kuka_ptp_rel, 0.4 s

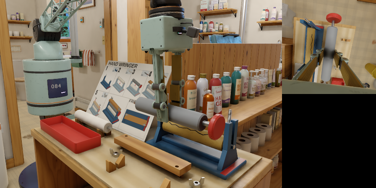R joints 6 70 38 1 69 -7, 1131 -117 179, 6 1 -100, 0 -100 -1, 42. Torso joints 206. Camera 1519 -586 358, -71 67 -21, 68 73 0

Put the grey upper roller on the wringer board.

PTP_REL {A1 3.74, A2 3.92, A3 -1.92, A4 0.28, A5 -1.97, A6 -3.86}
GRIP(29.5)
